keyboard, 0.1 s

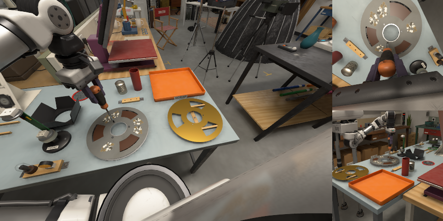R -247 270 300, -1 100 0, -26 0 -97, 31. Base. Camera 453, 0 76 65, 100 0 0

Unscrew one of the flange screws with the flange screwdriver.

> q12 x10
